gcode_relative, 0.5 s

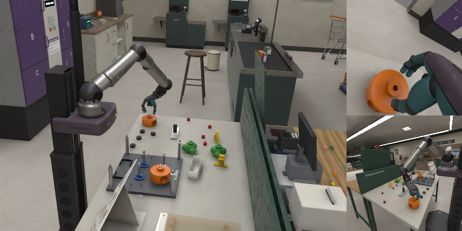R 263 498 94, 0 0 -100, -94 34 0, 54, tips 15 12 125, 24 81 125, 7 82 125, -10 40 66, -21 39 60. Base. Camera 647 -1486 964, -10 91 -40, 99 13 4

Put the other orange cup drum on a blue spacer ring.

G91 G1 X0.1 Y0.4 Z-0.3 A-0.1 B0.1 C0.1 S53.9
